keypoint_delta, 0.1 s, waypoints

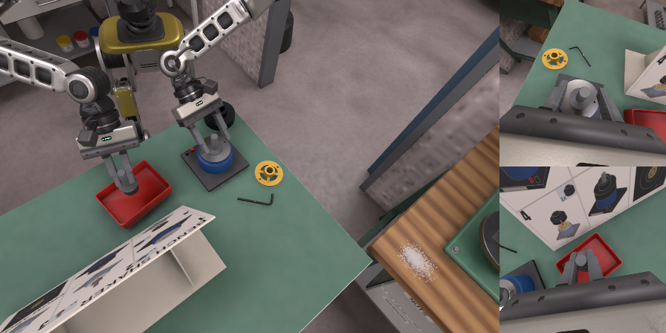R -226 617 297, 20 82 -54, -94 0 -35, 17. L -30 634 418, 47 70 -54, -75 0 -66, 56. Camera 741, 8 87 48, 100 -9 0

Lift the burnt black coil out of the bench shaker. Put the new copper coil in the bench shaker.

R500500500484500494516500506 L500489500500500500500500500
